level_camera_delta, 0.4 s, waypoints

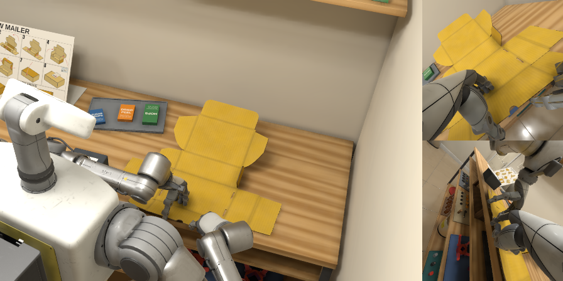R 69 1287 993, 11 95 30, -65 -16 74, 0, tips 27 85 102, 35 115 132, 5 44 69, -11 41 63. L -42 1281 1099, -3 97 -23, -44 -22 -87, 90, tips 10 2 133, 25 -104 136, 6 -103 134, -11 -105 131. Base. Camera 2111, 4 67 74, 100 -6 0

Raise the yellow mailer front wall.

R511477527519502492500t500500501i494506498m500500500r500500500 L502516502492500504469t502475501i500512501m500509501r500508500 B500500500
